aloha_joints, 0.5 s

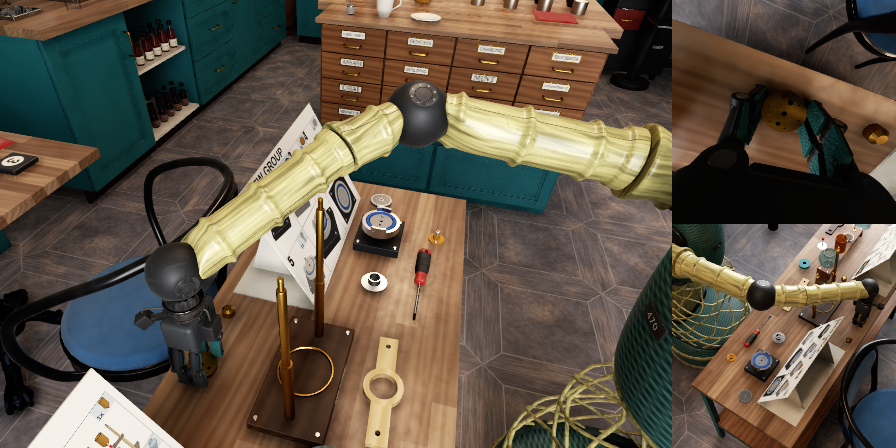R joints 99 6 63 61 111 72 52, 913 83 19, 0 0 -100, -5 -100 0, 54. Torso joints 499. Camera 613 496 718, 12 -77 -63, -98 -17 3
[1.720, 0.108, 1.095, 1.067, 1.941, 1.250, 0.914, 0.48, 0.499]

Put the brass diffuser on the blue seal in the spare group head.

[1.839, 0.179, 1.106, 1.205, 1.971, 1.289, 1.070, 0.39, 0.499]
